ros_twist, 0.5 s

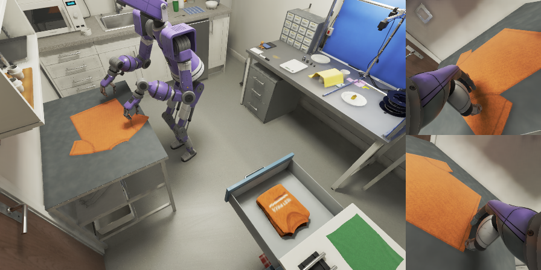R 454 -158 70, 3 0 -100, 100 0 3, 38, tips 15 21 124, 21 73 125, 4 73 125, -13 73 122. L 421 137 63, 3 0 -100, -100 -1 -3, 38, tips 15 -21 124, 21 -74 125, 4 -75 125, -12 -76 122. Base. Camera 667 1196 973, -41 -52 -75, -79 61 0

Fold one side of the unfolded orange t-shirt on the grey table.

right_twist: {linear: {x: -0.002, y: 0.023, z: -0.058}, angular: {x: 0.00, y: 0.00, z: 0.02}}
right_gripper: {position: 0.037}
right_thumb: {thumb_x: 0.000, thumb_y: 0.000, thumb_z: 0.000}
right_index: {index_x: 0.000, index_y: 0.000, index_z: 0.000}
right_middle: {middle_x: 0.000, middle_y: 0.000, middle_z: 0.000}
right_ring: {ring_x: 0.000, ring_y: 0.000, ring_z: 0.000}
left_twist: {linear: {x: -0.052, y: -0.016, z: -0.049}, angular: {x: 0.00, y: 0.00, z: 0.00}}
left_gripper: {position: 0.043}
left_thumb: {thumb_x: 0.000, thumb_y: 0.000, thumb_z: 0.000}
left_index: {index_x: 0.000, index_y: 0.000, index_z: 0.000}
left_middle: {middle_x: 0.000, middle_y: 0.000, middle_z: 0.000}
left_ring: {ring_x: 0.000, ring_y: 0.000, ring_z: 0.000}
cmd_vel: {linear: {x: 0.000, y: 0.000}, angular: {z: 0.000}}
